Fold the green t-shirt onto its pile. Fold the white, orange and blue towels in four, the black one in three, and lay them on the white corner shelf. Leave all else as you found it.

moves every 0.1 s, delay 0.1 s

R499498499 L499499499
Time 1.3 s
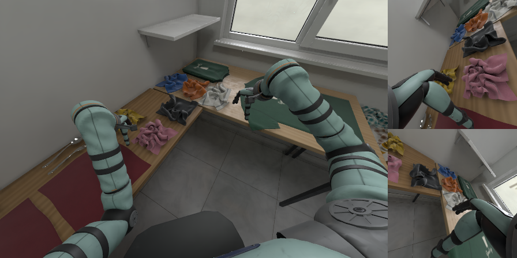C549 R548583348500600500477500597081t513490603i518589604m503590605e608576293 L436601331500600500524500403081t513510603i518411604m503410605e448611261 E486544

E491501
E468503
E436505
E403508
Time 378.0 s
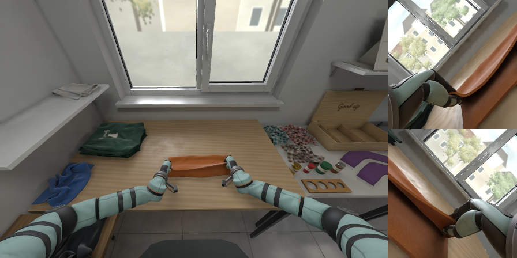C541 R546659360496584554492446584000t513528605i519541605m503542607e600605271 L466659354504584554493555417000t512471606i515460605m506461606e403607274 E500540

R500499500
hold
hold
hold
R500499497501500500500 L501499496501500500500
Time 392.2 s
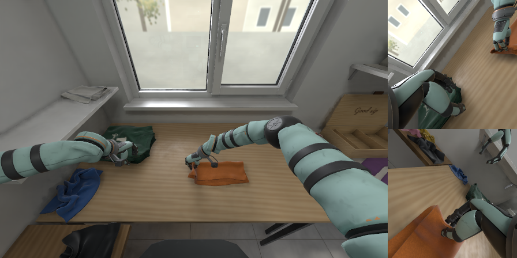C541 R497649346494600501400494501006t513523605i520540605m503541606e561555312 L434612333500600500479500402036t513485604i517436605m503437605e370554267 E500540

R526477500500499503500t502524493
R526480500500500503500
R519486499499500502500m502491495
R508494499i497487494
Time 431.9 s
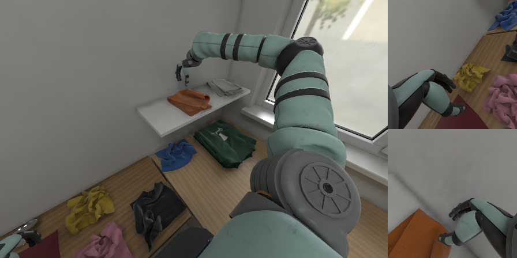C540 R488556404491599511438486577041t512512605i518566605m504566605e565517336 L393618262500600500547500411036t513485604i517436605m503437605e376559173 E460540

R527485482498504499500
R528489481498504499500
R527493481498503498500
R522496485
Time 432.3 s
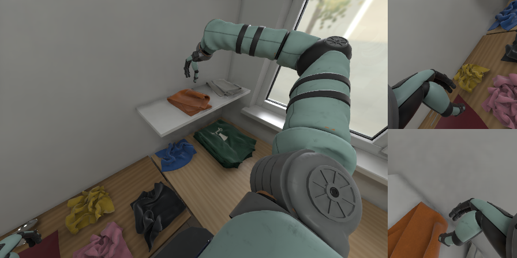C540 R499549397493599509442489581041t512512605i518566605m504566605e575517331 L392618262500600500547500411036t513485604i517436605m503437605e376559173 E460540

R516497489499501499500
R509498494
hold
R500499499499500500500
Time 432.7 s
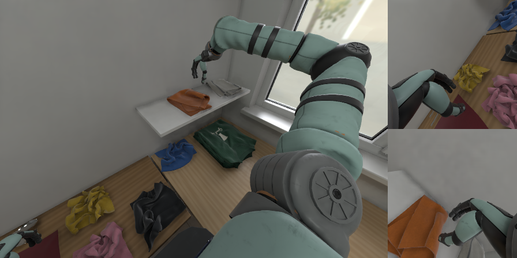C540 R506549392495600508443491582041t512512605i518566605m504566605e581519327 L392618262500600500547500411036t513485604i517436605m503437605e376559173 E460540

hold
hold
R501498498
hold
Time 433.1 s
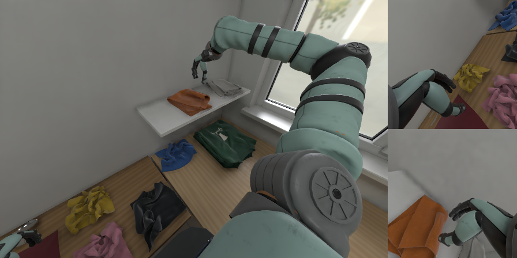C540 R506549392495600507443491582041t512512605i518566605m504566605e581519327 L392618262500600500547500411036t513485604i517436605m503437605e376559173 E460540

R501498498
hold
R500498498
hold
hold
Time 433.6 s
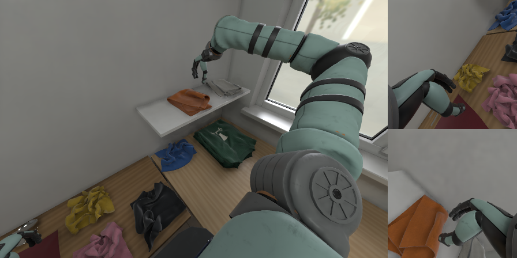C540 R506549392495600507443491582041t512512605i518566605m504566605e581519327 L392618262500600500547500412036t513485604i517436605m503437605e376559173 E460540

hold
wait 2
Re500508504
Re501511505
Re500511505
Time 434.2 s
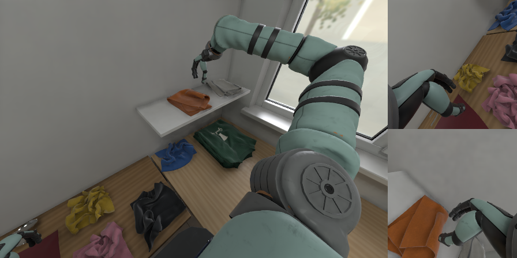C540 R506549392495600507443492582041t512512605i518566605m504566605e581520328 L392618262500600500547500412036t513485604i517436605m503437605e376559173 E460540

Re500511505
Re500512505
Re499511505
Re499512505
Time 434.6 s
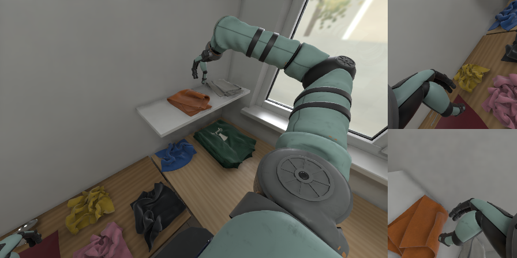C540 R506549392495600507443492582041t512512605i518566605m504566605e581526330 L392618262500600500547500411036t513485604i517436605m503437605e376559173 E460540

Re498513506
Re496515508
Re496521509
Re494523510
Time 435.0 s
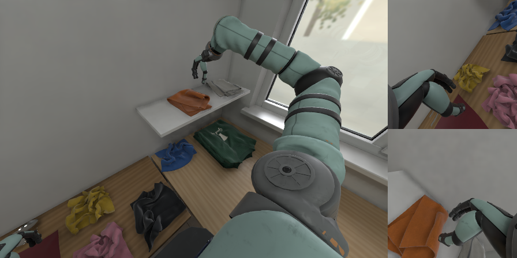C540 R506549392495600507443491582041t512512605i518566605m504566605e581532333 L392619262500600500547500411036t513485604i517436605m503437605e376559173 E460540

Re491524511
Re488528512
R501499498501500500500t500504500i500497500m500497500e488529511
R504499495503500501500t500505500i500495500m500495500e499520503
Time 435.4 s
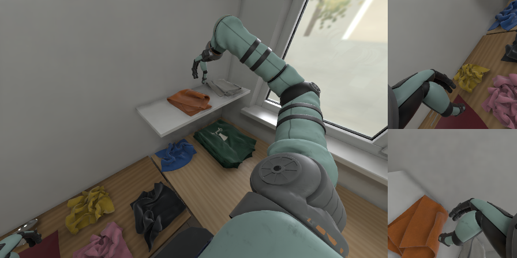C540 R506549392495600507443491582041t512513605i518566605m504566605e578542337 L392618262500600500547500412036t513485604i517436605m503437605e376559173 E460540

R509498492505500503500t500505500
R513499489507500505500t500502500i500499500m499500500
R515500486508499506500t500506499i500497500m500498500
R516501485510499507500t500502500i500498500m500498500
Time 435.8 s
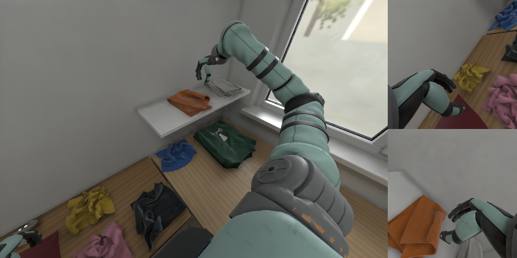C540 R510549389489598516444480580032t513517605i518561605m503562605e583549334 L392619262500600500547500411036t513485604i517436605m503437605e376559173 E460540

R516502486511499508500t500505499i500497500
R514504488512499508500t500499500i500501500m499500500
R512505492512500508500i500501500m500499500
R510506495511500509500e504544486
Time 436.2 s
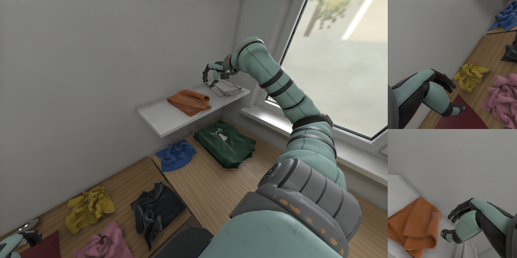C540 R516551384477591533447459574027t513521604i518560605m503560605e591562327 L392619262500600500547500411036t513485604i517436605m503437605e376559174 E460540

R508508496511500509500
R506511497512500508500
R505514498512501508500
R505516498512501509500
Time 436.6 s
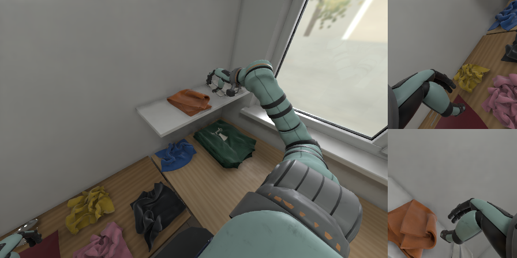C540 R519555383465580549454440565028t513519604i518560605m504559605e591582320 L392618262500600500547500411036t513485604i517436605m503437605e376559173 E460540

R504517498512500509500
R504517499512500508500
R502515501512501508500
R498513505511501508500
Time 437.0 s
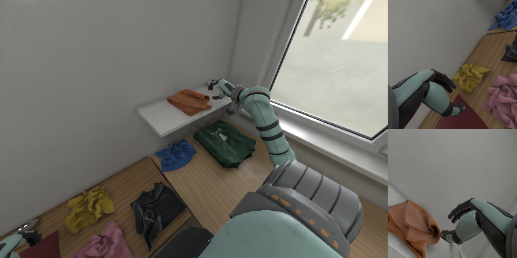C540 R521562384456564563463423553028t513519604i518560605m504559605e585603309 L392619262500600500547500412036t513485604i517436605m503437605e376559174 E460540

R493510509509500507500
R492507510507500505500
R494504508505500503500
R497501504
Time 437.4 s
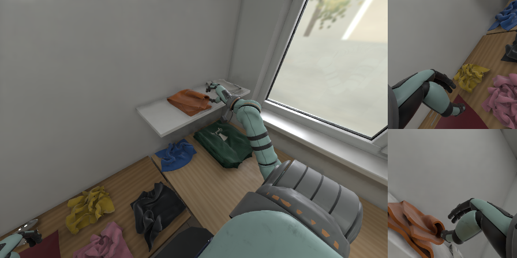C540 R518567388451551571471414542028t513519604i518560605m504559605e576613303 L392619262500600500547500412036t513485604i517436605m503437605e376559174 E460540

hold
hold
hold
R501500501
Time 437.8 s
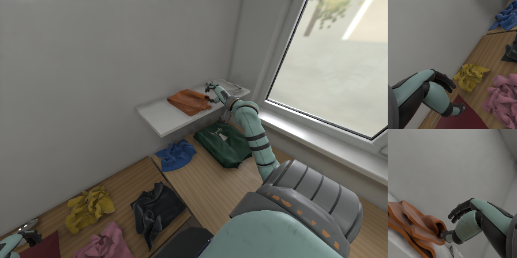C540 R518567389451550571471414541028t513519604i518560605m504559605e575613303 L392619262500600500547500411036t513485604i517436605m503437605e376559174 E460540

R502501505500499500500
R501502509500498500500
R500503511500498500500
R497501511
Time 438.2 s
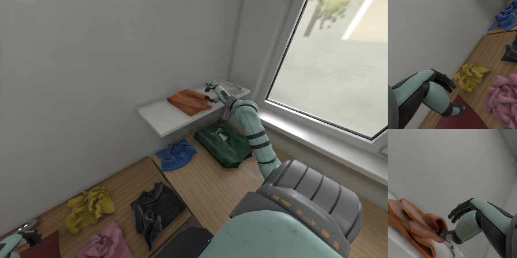C540 R518568392449550570470414541028t513519604i518560605m504559605e577612304 L392619262500600500547500411036t513485604i517436605m503437605e376559174 E460540

R493499510500499500500e492499509
R492499509
R492498509
R493498507
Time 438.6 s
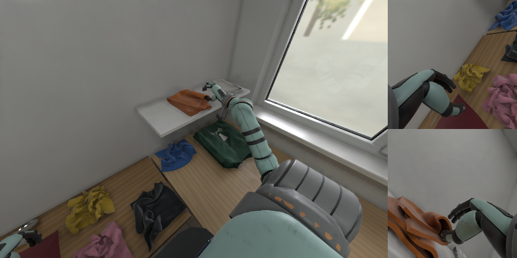C540 R515569397448551569470414540028t513519604i518560605m504559605e574611308 L392619262500600500547500412036t513485604i517436605m503437605e376559173 E460540

R496498504
R499498501
hold
hold
hold
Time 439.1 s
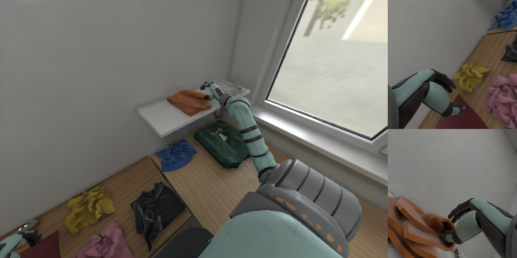C540 R513569399449551569470414540028t513519604i518560605m504559605e572610310 L392619262500600500547500412036t513485604i517436605m503437605e376559173 E460540

R500499499
hold
R500499500
hold
hold
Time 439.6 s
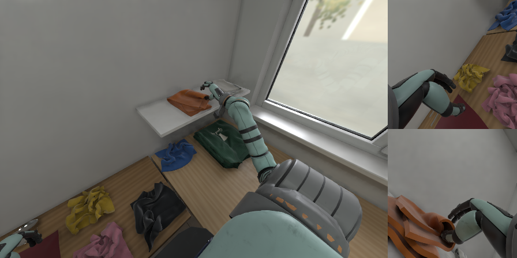C540 R513569399449551569470414541028t513519604i518560605m504559605e572610310 L392619262500600500547500411036t513485604i517436605m503437605e376559173 E460540

hold
Rt500505500i500496500m500495500
R500498498
Ri500496500m500495500
R499498498t500504500i500496500m500495500
Ri500496500m500495500
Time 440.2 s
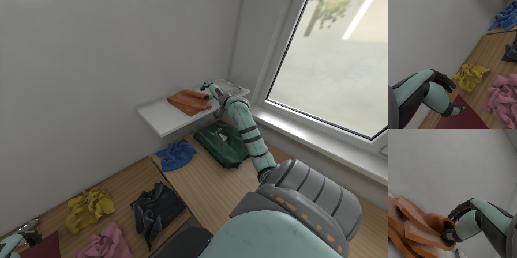C540 R513569399449551569470414541019t513523604i518556605m504555605e572611310 L392619262500600500547500411036t513485604i517436605m503437605e376559173 E460540

R500498498t500503500i500495500m500495500
R500498498t500504500i500495500m500495500
R500498498t500504500i500495500m500495500
Rt500504500i500495500m500495500
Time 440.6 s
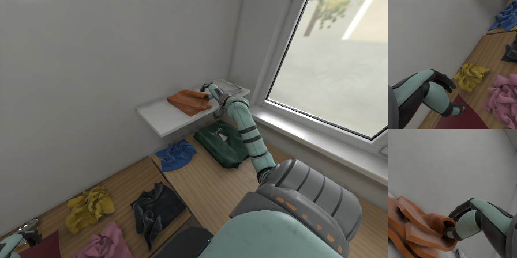C540 R512569399449551569470414541010t513527604i517551605m504548605e571611310 L392619262500600500547500412036t513485604i517436605m503437605e376559173 E460540

Rt500504500i500495500m500495500
Rt500504500i500495500m500495500
Rt500505500i500494500m500495500
Rt500506500i500493499m500494500
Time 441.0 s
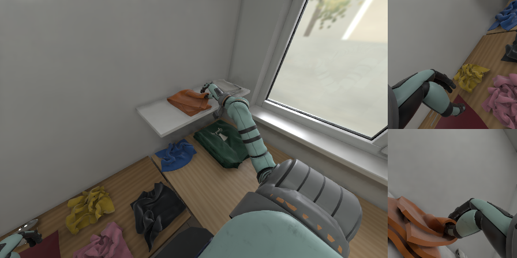C540 R512569399449551569470414541002t513530605i518546606m504543606e571611310 L392619262500600500547500412036t513485604i517436605m503437605e376559173 E460540

Rt500503499i500493498m500495499
Rt500509497m500496497
Rt501517495i499490497m501493496
Rt502524492i498488495m501492496
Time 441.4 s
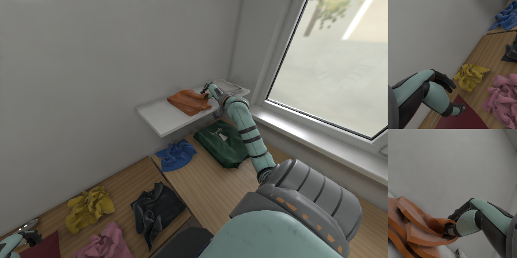C540 R512569399449551569470414541001t513528606i518543606m503541606e571611310 L392619262500600500547500411036t513485604i517436605m503437605e376559173 E460540

Rt502525491i498487494m501491495
Rm500491495
R501497498
hold
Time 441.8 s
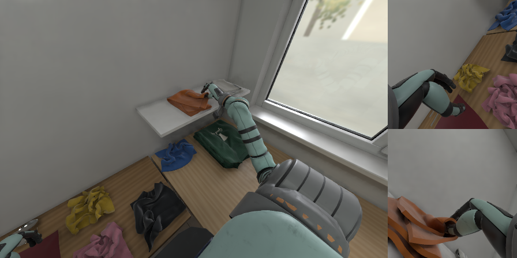C540 R512569399449551569470414541001t512529606i514544606m505541607e571611310 L392619262500600500547500411036t513485604i517436605m503437605e376559173 E460540

hold
hold
R501497499499501502500
R500495499497503505500
R499493499496505507500
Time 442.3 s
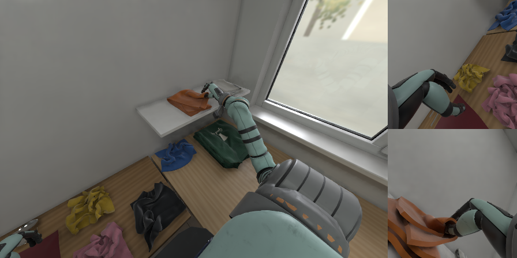C540 R512568399448550569471414541000t511529606i514544606m504541607e571611310 L392619262500600500547500411036t513485604i517436605m503437605e376559173 E460540

R499491499494506508500
R498490498493507509500
R497489498492508511500
R497489499492508512500
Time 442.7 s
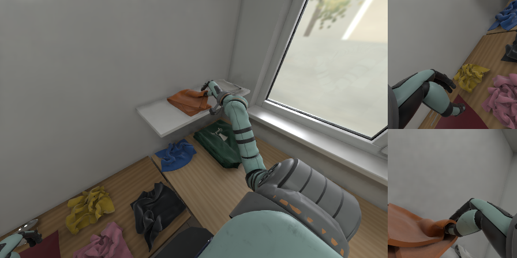C540 R511565399448550569486415551000t511529606i514544606m504541607e560615311 L392619262500600500547500412036t513485604i517436605m503437605e376559173 E460540

R497490499492508511500
R497490498491509511500
R497490498491509511500
R497491499491508511500
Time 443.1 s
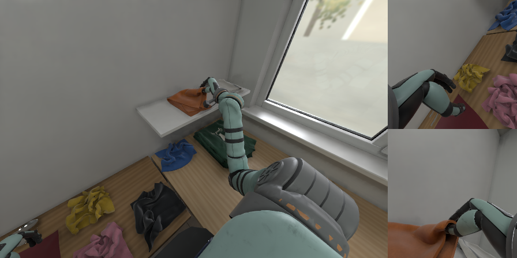C540 R510561399448550569508422562000t510529606i514544606m504541607e544617312 L392619262500600500547500412036t513485604i517436605m503437605e376559173 E460540

R496491499491508510500
R496491499491509509500
R496491499490509509500e468490506
R495491499490508510500e477488508
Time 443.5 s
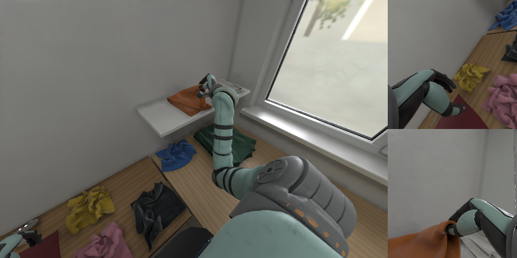C540 R508558398449551569528434570001t510529606i514543605m504541607e528614314 L392619262500600500547500412036t513485604i517436605m503437605e376559173 E460540

R495492499490509510500e482488509
R495492499489509509500e483487509
R494493500490508509500e484486509
R494493500491507508500e487487508
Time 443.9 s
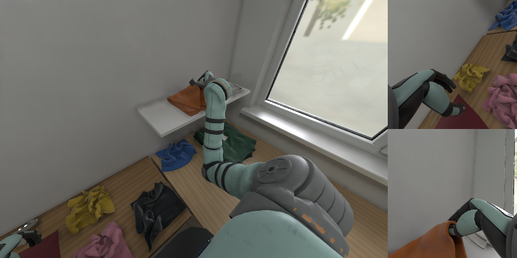C540 R505555398450555567546452574001t510529606i514543605m504542607e519609318 L393619262500600500547500412036t513485604i517436605m503437605e376559173 E460540

R495494499492506507500e490488508
R497495499494505505500e492491506
R498496499495504504500e494493505
hold
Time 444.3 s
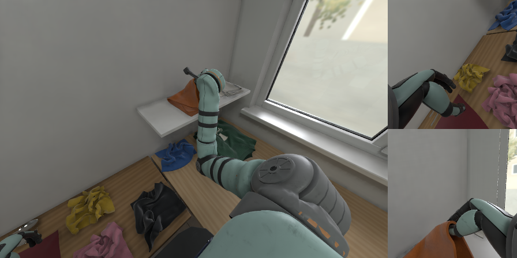C540 R503553398450557565558466574001t509529606i514543605m504542607e514604321 L393619262500600500547500412036t513485604i517436605m503437605e376559173 E460540

hold
hold
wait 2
R502499500
hold
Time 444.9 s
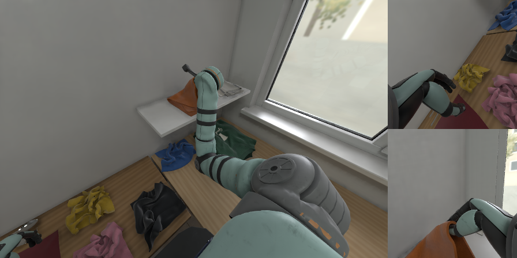C540 R502553398450557565560469574001t509529606i514543605m504542607e513603322 L393619262500600500547500412036t513485604i517436605m503437605e376559173 E460540

R502499500
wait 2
R501499499
R498499497499501501500e499500500
R494499495498502503500e498499500
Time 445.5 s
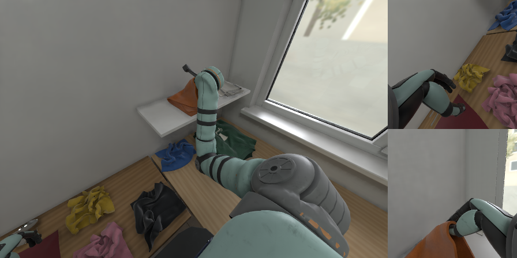C540 R502553399450557565560469574001t509529606i514543605m504542607e513603322 L393619262500600500547500411036t513485604i517436605m503437605e376559173 E460540

R490498493497503504500e496498499
R488499491496505505500e493497499
R488500491494507507500e490496498
R491502492493507509500e489496497
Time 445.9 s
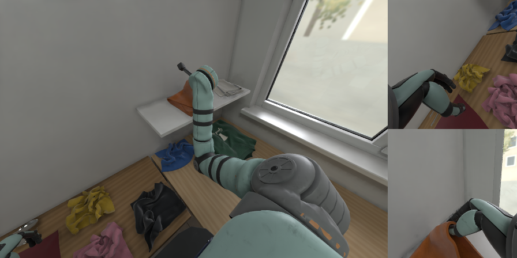C540 R498553396450557565566476572001t509529606i514543605m504542607e512602322 L392619262500600500547500412036t513485604i517436605m503437605e376559173 E460540

R500508494496506510500e500504496
R510515497498504510500e514514495
R516517500499502509500e521516496
R517516501500502509500e524515496
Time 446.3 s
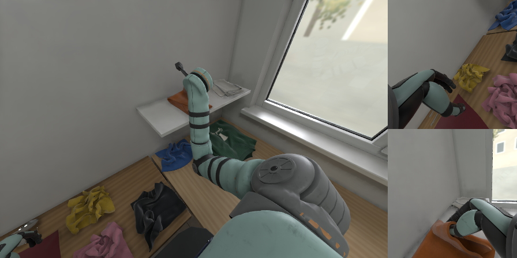C540 R497557394448554566574491566001t509529606i514543605m504542607e512604320 L393619262500600500547500412036t513485604i517436605m503437605e377559173 E460540

R517515503501500508500e524515494
R518514505502498506500e524514493
R518513506503498505500e524513492
R518511507503498505500e523511493
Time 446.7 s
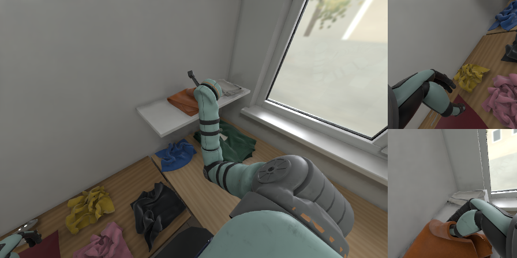C540 R504564395442547567575498566001t509529606i514543605m504542607e522611317 L392618262500600500547500411036t513485604i517436605m503437605e376559173 E460540

R519509508503498505500e523509495
R519509509502499505500e522507495
R518507509502499505500e518505496
R516504509502499504500
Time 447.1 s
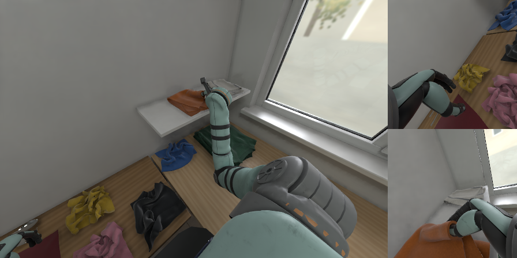C540 R512569399437539567573501568001t509529606i514543605m504542607e533615315 L392619262500600500547500411036t513485604i517436605m503437605e376559173 E460540

R512503507502499503500
R509501504
R505500502
R502499500500500501500
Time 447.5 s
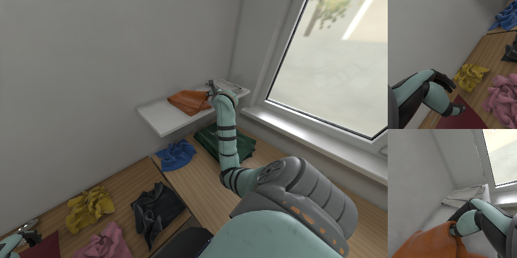C540 R517571402434535567572503569001t509529606i514543605m504542607e538616314 L392619262500600500547500411036t513485604i517436605m503437605e376559173 E460540

hold
hold
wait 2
R500498499
hold
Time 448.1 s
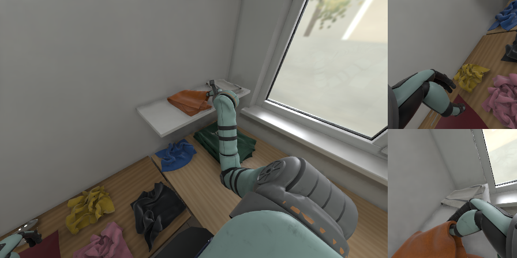C540 R517571403434534567572504569001t509529606i514543605m504542607e538616314 L392619262500600500547500411036t513485604i517436605m503437605e376559173 E460540

R500499499
hold
hold
R503499501t506523492i502487495
R505500502t505515495i503494498m499497497
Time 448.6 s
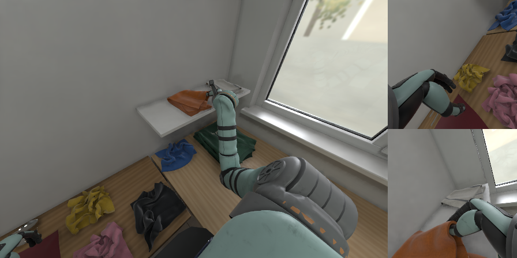C540 R517571403434534567572503569001t509529606i514543605m504542607e538616314 L392619262500600500547500411036t513485604i517436605m503437605e376559173 E460540

R506501503t504500498i502507500m499510498
R506501503t504490499i502517501m500516499
R505500503t503487499i501520499m500518499
R505500503i501516499
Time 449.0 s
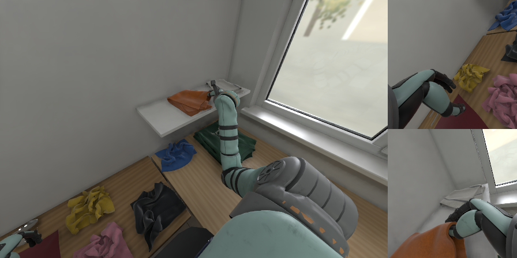C540 R519572404434534567572504569008t512528605i517548606m503550605e539616314 L392619262500600500547500411036t513485604i517436605m503437605e376559173 E460540

R505500502t500495500i500507500
R505500502i500501500m500502500
R505500503
R506500502
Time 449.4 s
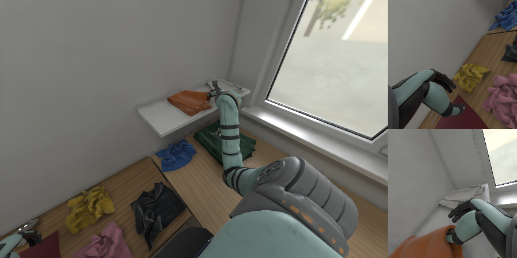C540 R521573406434534567572504569033t513517605i518562605m503562605e541616314 L392619262500600500547500412036t513485604i517436605m503437605e376559173 E460540

R506499497
R506497492
R507496487e506503495
R509495483
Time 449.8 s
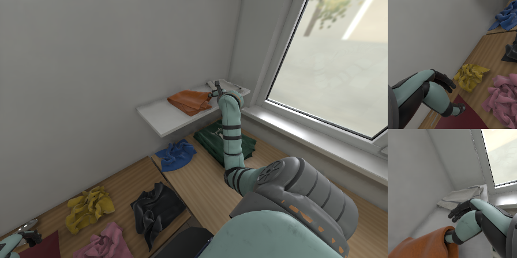C540 R523573405434534567572503569032t513517605i518562605m503562605e542616314 L392619262500600500547500412036t513485604i517436605m503437605e376559173 E460540

R512494480
R514495478
R514495478
R514495479501499499500
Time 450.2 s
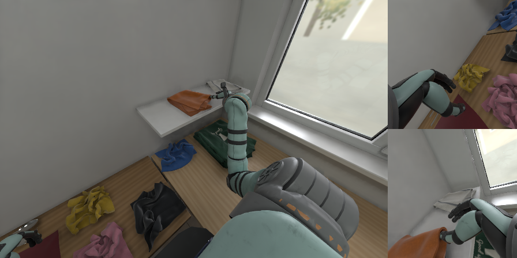C540 R528571396434534567572503569032t513517605i518562605m503562605e544618310 L392619262500600500547500412036t513485604i517436605m503437605e376559173 E460540

R511496483503498495500
R508497487506496490500
R506498490508494487500
R505498492508494487500
